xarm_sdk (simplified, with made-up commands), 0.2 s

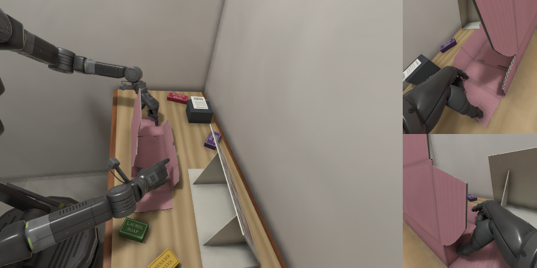R 531 60 72, -9 74 -67, 84 41 34, 69, tips 16 -10 122, 15 106 124, 6 44 75, -10 40 66, -22 39 60. L 458 384 27, -6 -15 -99, -93 37 0, 62, tips 16 6 125, 14 -99 125, 6 -44 74, -10 -41 66, -21 -39 60. Base. Camera 576 -461 716, 14 75 -65, 98 -2 19
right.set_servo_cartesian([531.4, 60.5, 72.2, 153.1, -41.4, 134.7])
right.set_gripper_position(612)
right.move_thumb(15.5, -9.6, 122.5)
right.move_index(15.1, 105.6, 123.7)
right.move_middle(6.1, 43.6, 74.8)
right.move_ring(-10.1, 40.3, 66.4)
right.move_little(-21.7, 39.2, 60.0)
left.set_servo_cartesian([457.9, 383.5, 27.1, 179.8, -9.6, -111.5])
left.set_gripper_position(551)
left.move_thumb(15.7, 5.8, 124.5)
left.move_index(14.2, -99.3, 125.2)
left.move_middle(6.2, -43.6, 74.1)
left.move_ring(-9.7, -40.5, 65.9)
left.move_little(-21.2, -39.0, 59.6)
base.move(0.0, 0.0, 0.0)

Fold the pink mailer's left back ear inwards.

right.set_servo_cartesian([524.0, 51.6, 67.8, 157.7, -42.4, 131.1])
right.set_gripper_position(595)
right.move_thumb(15.0, -7.4, 122.7)
right.move_index(14.8, 105.1, 124.1)
right.move_middle(6.1, 43.6, 74.9)
right.move_ring(-10.1, 40.3, 66.5)
right.move_little(-21.2, 38.6, 59.3)
left.set_servo_cartesian([454.9, 382.7, 13.6, 180.2, -9.8, -112.4])
left.set_gripper_position(419)
left.move_thumb(11.4, -4.9, 126.1)
left.move_index(15.3, -94.6, 126.9)
left.move_middle(6.2, -43.9, 73.8)
left.move_ring(-9.8, -40.6, 65.7)
left.move_little(-20.8, -38.9, 60.0)
base.move(0.1, 0.1, 0.0)
